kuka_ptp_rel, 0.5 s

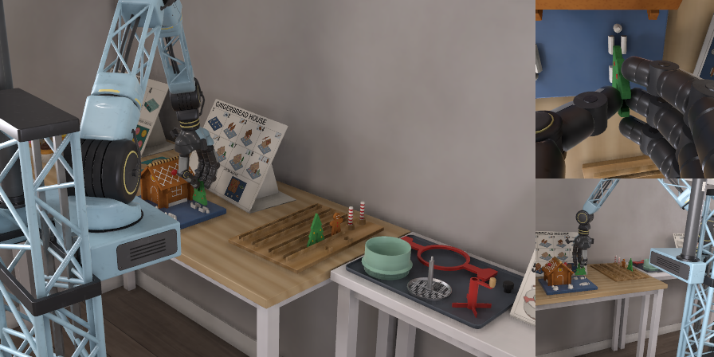R joints -41 41 2 104 -14 29 51, 586 448 119, 15 0 -99, 99 5 15, 2, tips 0 -14 175, 30 6 177, 0 11 179, -30 6 177. Torso joints 576. Camera -539 -1314 908, 58 73 -35, 79 -62 1

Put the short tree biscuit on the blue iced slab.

PTP_REL {A1 -0.14, A2 0.32, A3 0.36, A4 -0.78, A5 0.11, A6 0.38, A7 -1.08}
GRIP(0.0)
SET_middle({middle_x 0.0, middle_y -1.2, middle_z -0.8})
